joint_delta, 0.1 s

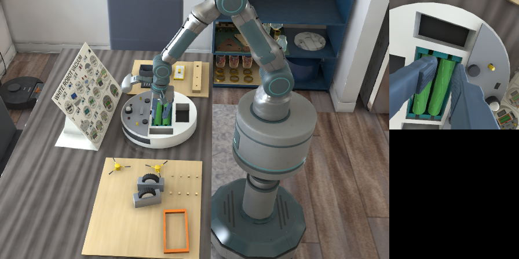R joints -4 26 120 -1 26 94, 504 35 875, 14 0 -99, 99 2 14, 27. Torso joints 129. Base. Camera 338 1475 2103, 0 -74 -67, -100 -2 2

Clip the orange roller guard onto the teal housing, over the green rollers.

R417500501489505587500 B500500500
